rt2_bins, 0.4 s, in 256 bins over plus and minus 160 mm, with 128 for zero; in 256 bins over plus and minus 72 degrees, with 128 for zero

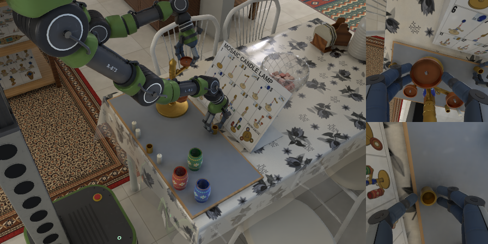R 648 -160 804, -12 -14 -98, -99 2 12, 34, tips 0 -26 145, 12 25 146, -12 25 146. L 662 100 988, -1 1 -100, 17 -99 -1, 51, tips 0 34 145, 12 -34 146, -12 -33 147. Base. Camera -51 -923 1892, 40 57 -72, 84 -54 3

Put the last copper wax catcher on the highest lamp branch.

0 128 128 128 128 128 128 180 128 128 128 128 128 128 128 128 128 127 128 124 128 128 128 183 128 128 128 128 128 128 128 128 128 128 128 128
